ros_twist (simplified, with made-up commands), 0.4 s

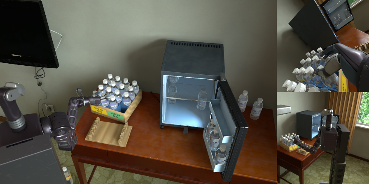R 466 -465 202, 66 -71 -25, -74 -67 -5, 42, tips 13 12 104, 20 66 105, 5 66 105, -9 34 55, -18 33 50. Base. Camera -917 -202 1425, 70 -26 -66, -38 -92 -3

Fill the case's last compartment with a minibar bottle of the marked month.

twist: {linear: {x: -0.176, y: -0.053, z: 0.054}, angular: {x: -0.10, y: -0.07, z: 0.07}}
gripper: {position: 0.042}
thumb: {thumb_x: 0.000, thumb_y: 0.000, thumb_z: 0.000}
index: {index_x: 0.000, index_y: 0.000, index_z: 0.000}
middle: {middle_x: 0.000, middle_y: 0.000, middle_z: 0.000}
ring: {ring_x: 0.000, ring_y: 0.000, ring_z: 0.000}
little: {little_x: 0.000, little_y: 0.000, little_z: 0.000}
cmd_vel: {linear: {x: 0.000, y: 0.000}, angular: {z: 0.000}}
